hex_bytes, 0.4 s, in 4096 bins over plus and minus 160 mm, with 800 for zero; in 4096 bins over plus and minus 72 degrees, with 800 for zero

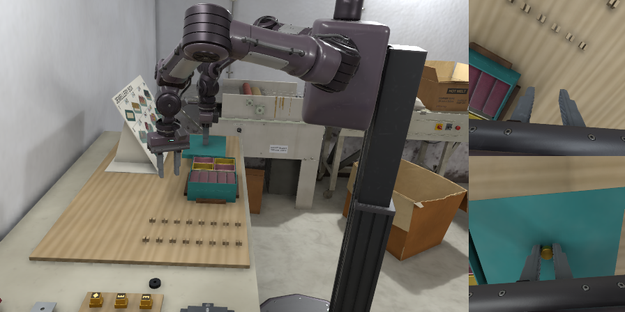R -80 503 1349, 0 100 0, -1 0 100, 17. L -162 469 981, 1 100 0, -89 1 -45, 36. Base. Camera 592, 2 38 92, 100 -6 0

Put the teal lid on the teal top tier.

73748B49A81B7D87F4FEE7FE7FC7FE800800800AD4800800800
